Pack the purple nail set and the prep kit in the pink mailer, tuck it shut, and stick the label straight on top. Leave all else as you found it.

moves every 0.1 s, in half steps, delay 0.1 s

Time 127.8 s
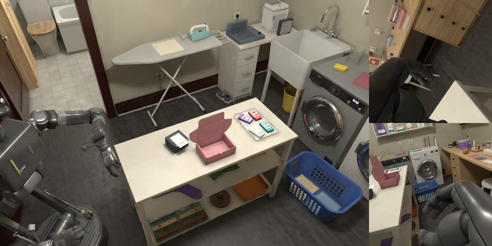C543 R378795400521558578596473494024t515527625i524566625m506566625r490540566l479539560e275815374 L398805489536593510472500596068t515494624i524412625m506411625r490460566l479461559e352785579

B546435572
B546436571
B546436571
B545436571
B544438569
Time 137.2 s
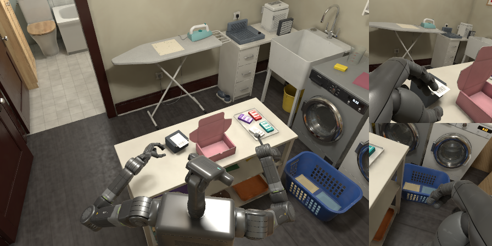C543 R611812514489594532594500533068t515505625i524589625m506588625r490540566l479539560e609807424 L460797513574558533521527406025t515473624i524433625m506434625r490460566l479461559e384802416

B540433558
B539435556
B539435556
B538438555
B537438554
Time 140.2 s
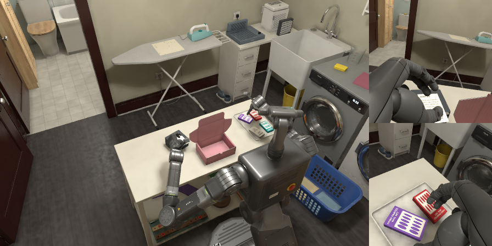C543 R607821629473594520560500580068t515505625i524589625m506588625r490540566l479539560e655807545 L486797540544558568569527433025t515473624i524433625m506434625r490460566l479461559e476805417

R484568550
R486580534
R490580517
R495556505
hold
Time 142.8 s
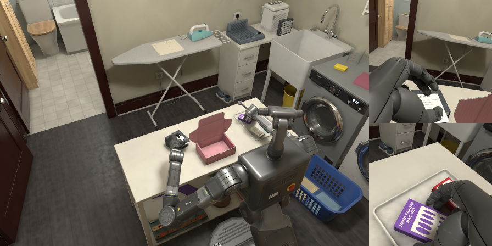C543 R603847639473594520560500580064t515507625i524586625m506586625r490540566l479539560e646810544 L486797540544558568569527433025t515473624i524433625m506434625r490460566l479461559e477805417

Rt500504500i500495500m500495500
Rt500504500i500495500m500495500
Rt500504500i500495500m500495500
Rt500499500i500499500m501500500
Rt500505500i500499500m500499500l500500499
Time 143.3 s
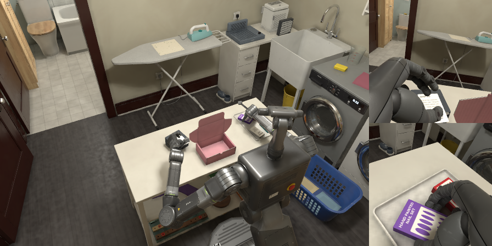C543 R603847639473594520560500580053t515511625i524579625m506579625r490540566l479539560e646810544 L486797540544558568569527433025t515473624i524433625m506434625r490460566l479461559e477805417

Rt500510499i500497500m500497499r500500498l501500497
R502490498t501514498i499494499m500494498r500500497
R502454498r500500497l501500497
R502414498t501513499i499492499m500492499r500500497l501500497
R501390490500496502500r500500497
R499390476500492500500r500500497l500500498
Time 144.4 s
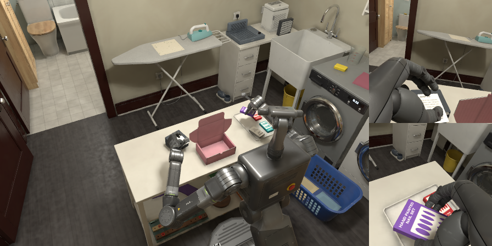C543 R602818625470594517549499587051t515512625i524578625m507578625r490541558l479540553e655808545 L486798540544558568569527433025t515473624i524433625m506434625r490460566l479461559e477805417

R476480394498466500500r499501499l500501499
R465488400498464500500
R455496403498462500500
R443500407498460500500r500501499l500501499
R438500409498460500500e500510488
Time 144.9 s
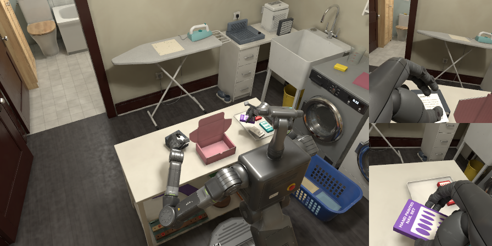C543 R595814599467594508523499597050t515513624i524578625m507578625r490542557l478541551e663812538 L487797540544558568569527433025t515473624i524433625m506434625r490460566l479461559e476805417

R434498412500460500500
R431498416500462500500
R423502421498464500500
R416504428498466500500
R408510441500470502500
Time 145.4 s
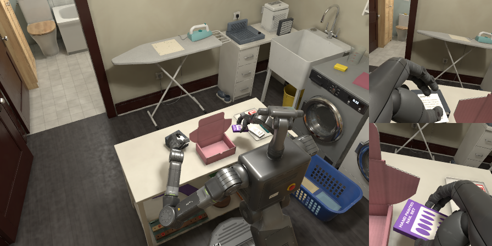C543 R579814577466594497490500599050t515513624i524578625m507578625r490542556l478542551e659815536 L487797540544558568569527433025t515473624i524433625m506434625r490460566l479461559e477805417

R401516452500472502500
R400522463498474500500
R399524467500474500500
R399526467500476500500
R403524468500476502500e438500502
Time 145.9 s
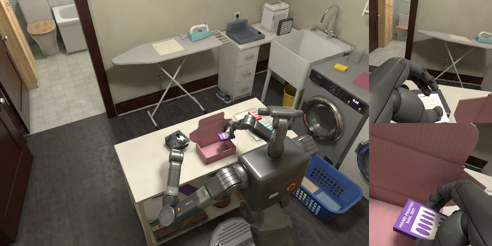C543 R557818566468594489468500595050t515513624i524578625m507578625r490542556l478542551e643818536 L486797540544558568569527433025t515473624i524433625m506434625r490460566l479461559e477805417

R439514480
R477504493500494502500
hold
hold
hold
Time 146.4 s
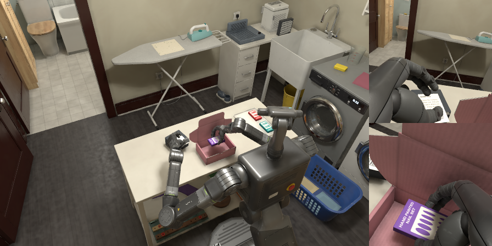C543 R541822560469594485456500590050t515513624i524578625m507578625r490542556l478542551e635818537 L486797540544558568569527433025t515473624i524433625m506434625r490460566l479461559e477805417

hold
hold
R504500501
hold
hold
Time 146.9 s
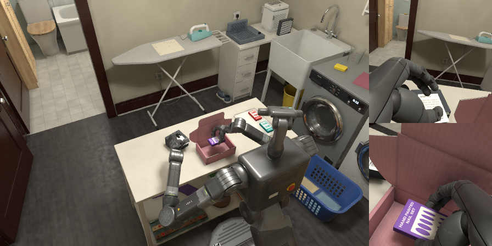C543 R541822560469594485456500590050t515513624i524578625m507578625r490542556l478542551e635818536 L486797540544558568569527433025t515473624i524433625m506434625r490460566l479461559e477805417

hold
hold
R502538500
R502578500
R506604497
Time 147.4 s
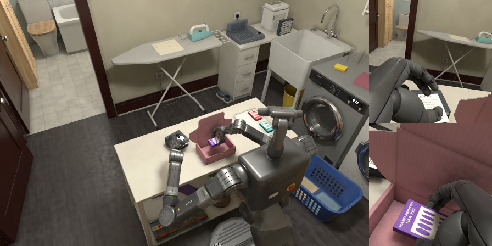C543 R541827560469594485456500590050t515513624i524578625m507578625r490542556l478542551e636818536 L486797540544558568569527433025t515473624i524433625m506434625r490460566l479461559e477805417

R504594497
R504578499
R502556500
R502530500
R502510500
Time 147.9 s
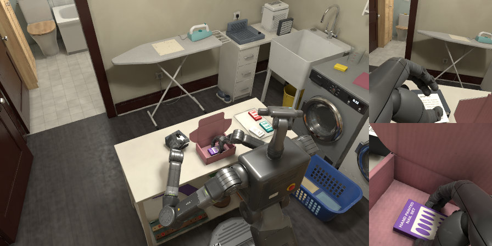C543 R542847560469594485456500590050t515513624i524578625m507578625r490542556l478542551e641824528 L486797540544558568569527433025t515473624i524433625m506434625r490460566l479461559e477805417

hold
hold
hold
Rt500511499i500495500m500495499r500501500
R502496502t500504500i500498500m500498500r500501500
R502494502t500499500i500501500m500501500r500499500
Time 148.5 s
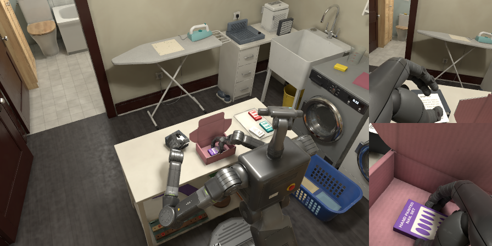C543 R542847560469594485456500590051t515512624i524578626m507578625r490543556l478542551e642825527 L486797540544558568569527433025t515473624i524433625m506434625r490460566l479461559e477805417

R502484500t500499500i500501500m500501500r500499500
R502450500t500498500i500502500m500502500e493486521
R502412500t500498500i500502500m500502500e484476534
R511390505500502500500t500497500i500504500m500504500
R521392507500506500500t500499500m500504500r500499504l500499503
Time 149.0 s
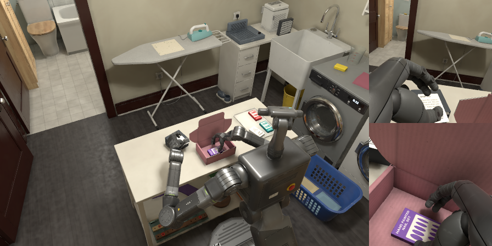C543 R542839560469594485456500590056t515510624i524580626m507580626r490542556l478542551e640822531 L486797540544558568569527433025t515473624i524433625m506434625r490460566l479461559e477805417

R546410516500516500500
R572430527500524500500i500501500r500499507l501498506
R593456534498530498500l501499503
R602476537498534498500r500500504l501498503
R602486537500538500500r500500502l501499503
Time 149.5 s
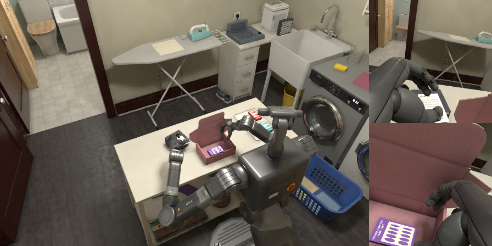C543 R557818566467594491473500596061t515509624i524584626m507584626r490540563l478540556e643818536 L486797540544558568569527433025t515473624i524433625m506434625r490460566l479461559e477805417

R598492538500540500500r500500502e559496492
R592494538500540500500t500501500e554496493
R588498539500538500500
R584502540500538498500l500500501
R580504540500538498500
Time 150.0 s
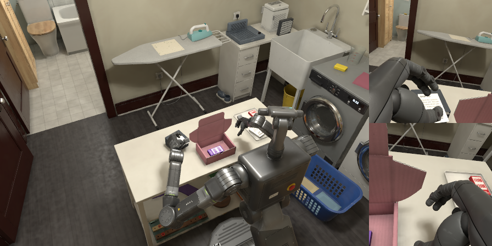C543 R580816576465594502506500600060t515509624i524584626m507584626r490540566l479539559e656818534 L486798540544558568569527433025t515473624i524433625m506434625r490460566l479461559e477805417

R580506540500540500500
R580508540500538500500
R580510542500538500500
R578514544500538498500e529494492
R572518545500540498500e523494493
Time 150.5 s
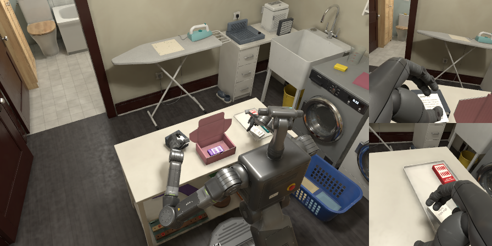C543 R599818587468594513538500592060t515509624i524584626m507584626r490540566l479539560e664818531 L487797540544558568569527433025t515473624i524433625m506434625r490460566l479461559e477805417

R566520544500540498500e513498494
R556522541500540500500e501504496
R550526540500540500500e496506497
R541534537500538500500e490508497
R533548536502534500500e487510494
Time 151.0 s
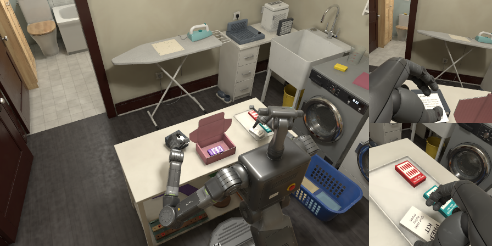C543 R613824597473594522564501576060t515509624i524584626m507584626r490540566l479539560e667817530 L487798540544558568569527433025t515473624i524433625m506434625r490460566l479461559e477805417

R520574528500524500500e490518483
R507588519500514498500e493520477
R499564508
R498526502
hold
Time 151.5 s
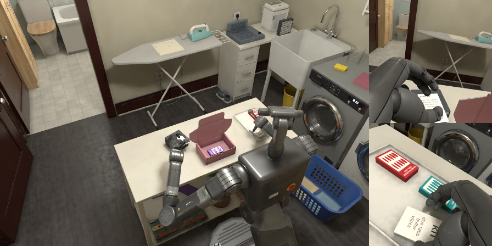C543 R618840604478594526577500563060t515509624i524584626m507584626r490540566l479539560e665821526 L487797540544558568569527433025t515473624i524433625m506434625r490460566l479461559e477805417

R500498500
hold
R504504501t500496500i500504500m500504500
R508514501
R510522501
R506524501
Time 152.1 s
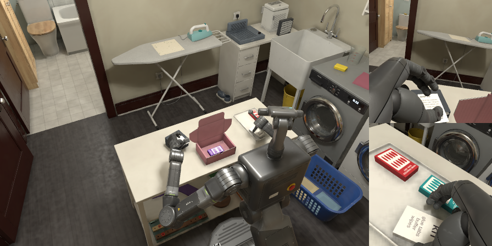C543 R618842604479594526577500564066t515507624i524587626m507587626r490540566l479539560e665821525 L487797540544558568569527433025t515473624i524433625m506434625r490460566l479461559e477805417

R502518500i500501500
R500508500
R500504500
R502510502
R502512500
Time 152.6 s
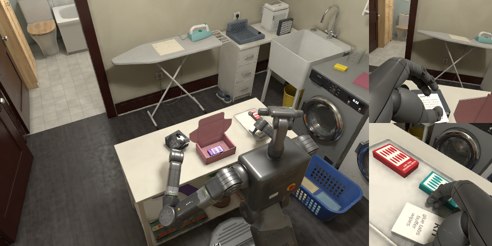C543 R619846604479594526577500564068t515505624i524588626m507588626r490540566l479539560e666822524 L487797540544558568569527433025t515473624i524433625m506434625r490460566l479461559e477805417

R500508500
hold
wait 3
Rt500503500i500498500m500497500
Rt500505500i500496500m500495500
Rt500505500i500496500m500495500
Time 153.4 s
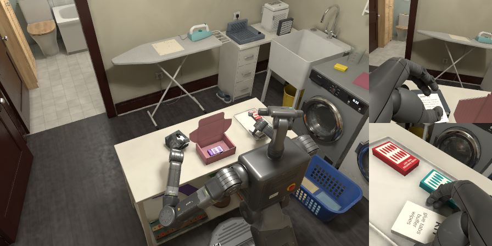C543 R619847604479594526577500564067t515506624i524588626m507588626r490540566l479539560e666822523 L487797540544558568569527433025t515473624i524433625m506434625r490460566l479461559e477805417

Rt500505500i500496500m500495500
Rt500504500i500495500m500495500
Rt500504500i500495500m500494500
Rt500504500i500495500m500494500
Rt500499500i500495500m500500499
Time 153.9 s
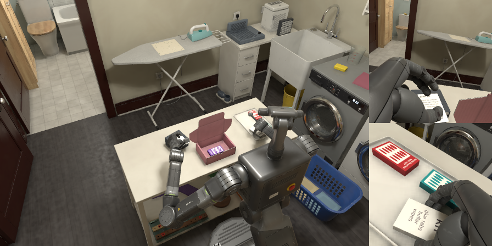C543 R619847604479594526577500564053t515512624i524581626m507580626r490540566l479539560e666822523 L487797540544558568569527433025t515473624i524433625m506434625r490460566l479461559e477805417

Rt500502500i500499500m499498499
Rt500508500i499498500m499496499r500500499l500501499
Rt501514499i499496499m500494499r500500497l501500497
Rt501515498i499495499m500494499l501500497
R502492500i500493499m500493499r500500497l501500497
R502454500r500500497l500500497
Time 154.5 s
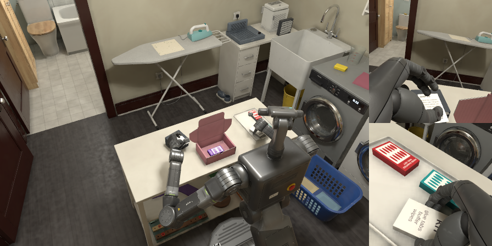C543 R619847604479594526577500564051t515513624i523579625m506579625r490540563l479539557e666822523 L487797540544558568569527433025t515473624i524433625m506434625r490460566l479461559e477805417

R500410500500498502500m500492498r500500497e502478530
R491382493500494502500r500500497l500500498e499472540
R482390484500486500500r500501497l500501498
R464420470500474498500
R450448458500464500500
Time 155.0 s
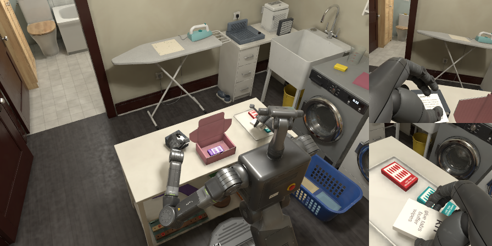C543 R616826602476594525573500568051t515513624i524578625m506578625r490541558l479540553e665818530 L487797540544558568569527433025t515473624i524433625m506434625r490460566l479461559e477805417

R441474449500460500500t500514499r499501498l500501499
R437486450500460500500
R433492452500460500500e496502501
R427494453500458500500r500501499l500501499
R423494454500458500500
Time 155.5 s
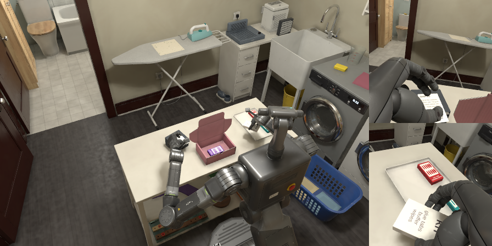C543 R601820589470594516546499589051t515513625i524578625m506578625r490542557l478541552e664818531 L487797540544558568569527433025t515473624i524433625m506434625r490460566l479461559e477805417

R419496454498458502500
R417496454498458502500
R417498454500460500500
R413500455500460500500e465500511
R412500457500460502500e463498513
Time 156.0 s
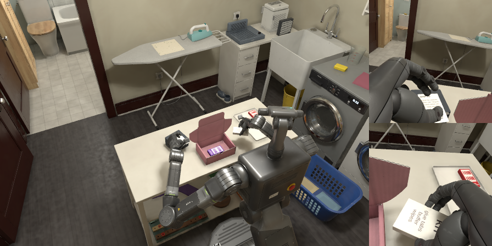C543 R582820578467594505515500599051t515513625i524578625m506578625r490542556l478542551e658819532 L487797540544558568569527433025t515473624i524433625m506434625r490460566l479461559e477805417

R410502457500458502500
R408504458500458500500
R404504460500458500500
R400504463500458502500
R400506463498458502500
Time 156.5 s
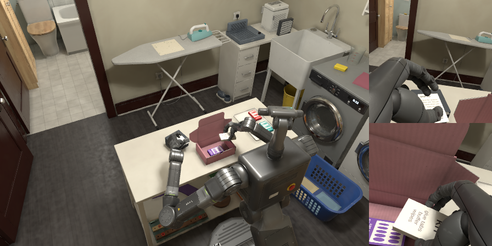C543 R557821566467594492476500597051t515513625i524578625m506578625r490542556l478542551e646819535 L486797540544558568569527433025t515473624i524433625m506434625r490460566l479461559e477805417

R409508466500462500500
R441504477500476500500
R477500491500490502500
hold
hold
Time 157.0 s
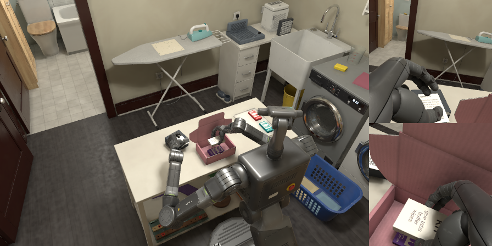C543 R541822560470594485456500590051t515513625i524578625m506578625r490542556l478542551e635818536 L486798540544558568569527433025t515473624i524433625m506434625r490460566l479461559e477805417

hold
hold
R502534500
R502568500
R504588499e529522474
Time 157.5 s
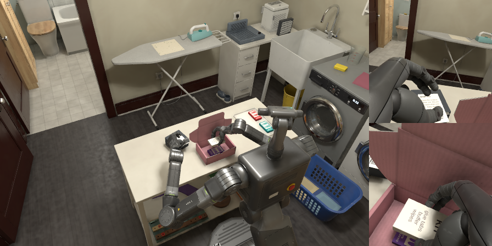C543 R542826560469594485456500590051t515513625i524578625m506578625r490542556l478542551e636818535 L486797540544558568569527433025t515473624i524433625m506434625r490460566l479461559e477805417

R502576502
R502562502
R502544500
R502522500
hold
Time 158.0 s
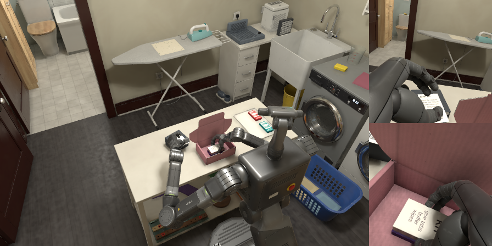C543 R542842560469594485456500590051t515513625i524578625m506578625r490542556l478542551e641823530 L486797540544558568569527433025t515473624i524433625m506434625r490460566l479461559e477805417

hold
R502498500
hold
Rt500507500i499497500m500496500
R502496500t500499500i500499500m500499500
R502494500i500501500m500501500
R502492500t500499500i500502500m500502500
R502468500t500499500i500503500m500503500
R502428500t500498500i500503500m500503500
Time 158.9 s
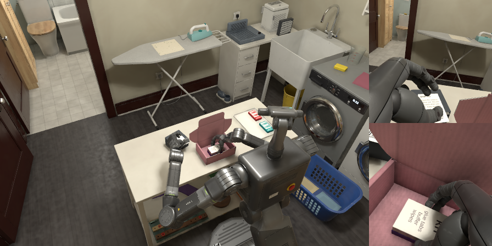C543 R542842560469594485456500590054t515510625i524580625m507580625r490542556l478542551e641823529 L486797540544558568569527433025t515473624i524433625m506434625r490460566l479461559e477805417

R504392499i500504500m500504500r500499502l500499501 L516508502492500501500
R506380497502500500500r500499504l501498503 L539526505478504505500
R509382493506500501500l501498505e469462542 L559540506469506506500
R513382488510500501500r500499506l500500504 L565546504462506505500
R516382486514500502500l500500502 L566544499462506505500
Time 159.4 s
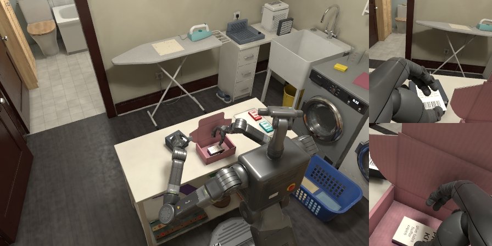C543 R542819559469594487456498590061t515509625i524584625m507584625r490541559l479540554e635817537 L492803540544567560567520429025t515473624i524433625m506434625r490460566l479461559e476805421

R518382486517500504500t500501500r500499505l500500502 L566542495462508505500
R516388496523502503500r500500502 L564540494462508505500
R508392515529502504500r500500502l500500502 L563538492462508505500
R497400537531502506500 L563536490463508507500
R489406554529502506500 L563534488463508507500
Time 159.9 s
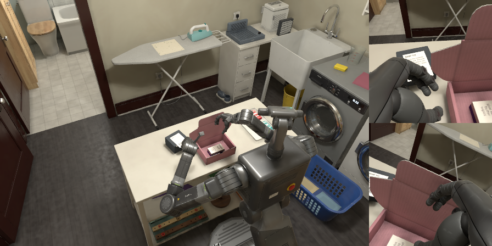C543 R545791559466594504457481589060t515509625i524584625m507584625r490540565l478540558e627806546 L508814538544583533562498422025t515473624i524433625m506434625r490460566l479461559e477807436

R479432571527502505500l501500501e496452531 L561530486462506505500
R469468587529502504500e509472519 L560528482462506505500
R472498578523500503500e515492508 L548520484470506504500
R484504544513500504500l500499501 L527510490484504502500
hold
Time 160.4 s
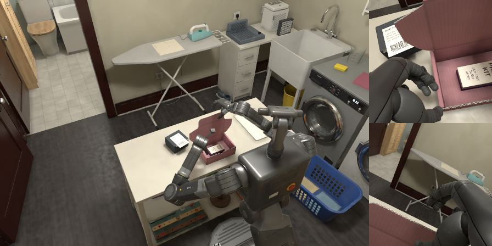C543 R539778577463589525460460582060t515509625i524584625m507584625r490540566l479540559e626797552 L522822534542591504558477422025t515473624i524433625m506434625r490460566l479461559e480809452

R501500496
hold
hold
hold
hold
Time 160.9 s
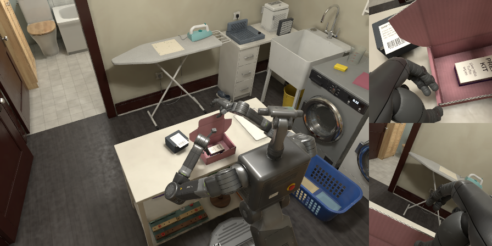C543 R538778578461588527460457581060t515509625i524584625m507584625r490540566l478539560e627797552 L523823533542591502558475423025t515473624i524433625m506434625r490460566l479461559e481809453

L502498500
L502498500
hold
L502498500
hold
R502500498t500502500i500497500m500497500 L502502500
R502518498t500507500i500492500m500491500 L502528500
R502536498t500511500i500488500m500488500 L502552500
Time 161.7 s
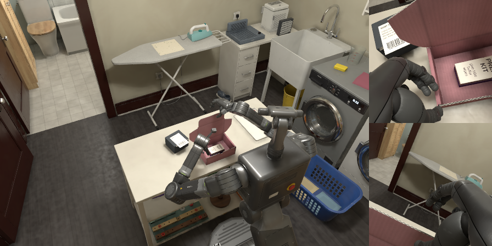C543 R538778579461588527460458581057t515511625i524583625m507582625r490540566l478539560e627797552 L523823534542591502558475423025t515473624i524433625m506434625r490460566l479461559e481809453

R502548500t500511500i500488500m500488500 L500552498
R502546500502500500500t500511500m500495500 L500532498
R502530500t500504500i500494500m500495500
Rt500504500m500496500
R502500500t500503499m500497499 L503508496i499498501
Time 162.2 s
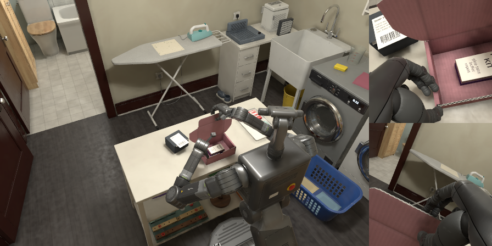C543 R538788579462588528460457581030t515524625i524569626m507570625r490540566l478539560e631803549 L523831534542591503558476422024t515473624i524435625m506434625r490460566l479461559e482811449

Rt501508498i499496499m500496499r500500498l501501498
Rt500501500i500499500m500499500r500500499l501500500 Li499497501
Rt500502500i500495500m500496500r500500501
Rt500502501m500496501r500500501l500500501 Li499496501
Rt500504500i500495500m500496500
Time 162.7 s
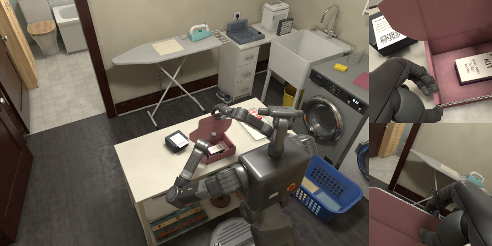C543 R539788579462588528460457581021t515529624i524564625m507565625r490540566l479539559e631803549 L523831534542591503558476422024t515473624i524436625m506434625r490460566l479461559e482811449

Rt500504500i500495500m500495500
Rt500504500i500495500m500495500 Li500496501
Rt500504500i500495500m500495500 Li500495501
Rt500504500i500495500m500495500
Rt499504500i500494500m500495500
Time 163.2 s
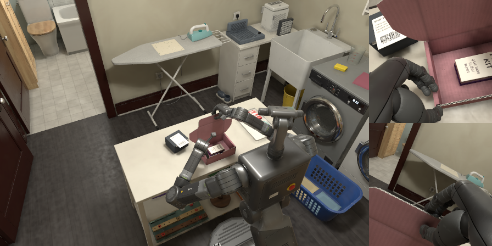C543 R539788579462588528460457581006t515535624i524555626m507556625r490540566l479539560e631803549 L523831534542591503558476422024t515473624i524435625m506434625r490460566l479461559e482811449

Rt500505500m500495500
Rt500506498i499496498m500498498r500500499l500500499 Li500495502
Rt501513495i498494496m499497497r500500497l500500497
Rt502518493i497492496m499495496 Li500494502
R503500494507500505500t502516494r500500497l501500497
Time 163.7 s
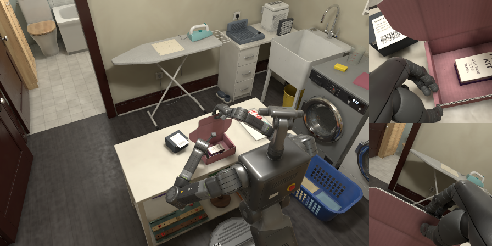C543 R539788579462588528460457581000t515538624i524553625m506552624r490540564l479539558e631803549 L523831534542591503558476422024t515473624i524435625m506434625r490460566l479461559e482811449

R510502483519502510500i498491497m500493497r500500497
R515506474530502514500r500500497l501501498 Li500493501
R514510472537500517500r500500497l500501498e549538471
R513514474539500519500e554538467 Li500493501
R511518478539500517500r500501497l500500498e550540463
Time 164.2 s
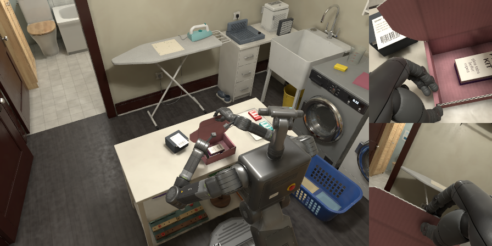C543 R541789574453576545466438570000t516538624i524553626m507552624r490540560l479540554e637809545 L523831534542591503558476422024t515473624i524434625m506434625r490460566l479461559e482811449

R510524481539500517500e547542456
R510528483537500517500i497490496l500501498e546542454
R508532485537500517500t500514495i497489496r499501498
R507536489537500517500
R505540493538500515500
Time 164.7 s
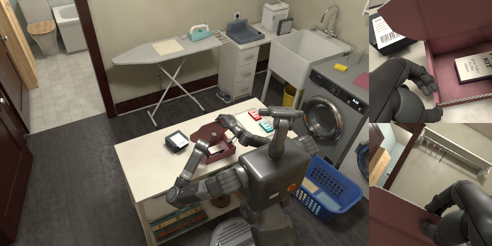C543 R543791569443550565478414546000t516540623i524555626m507553625r490541557l478541552e648818535 L523831534542591504558477422025t515473624i524433625m506434625r490460566l479461559e482811449

R503542496538500515500t500512496i497488495r500502499l500501499e527526456
R502542500536500515500e518518467
R500544502537500517500t500510496m498490495e511512478
R499542504537500517500e501506492 Li499496501
R499542506537500517500e492500503
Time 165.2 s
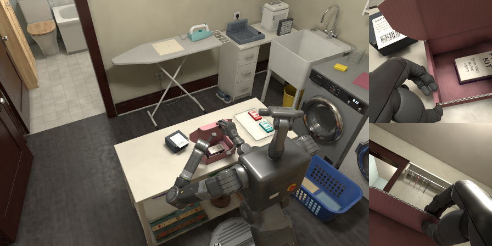C543 R544798568438517576493402516000t516541623i523554626m507554625r490543556l478542551e654824526 L523831534542591504558477422025t515473624i524433625m506434625r490460566l479461559e482812449

R499532506528500513500e489496508
R499520506515500506500
Rt501512495i499491496
hold
hold
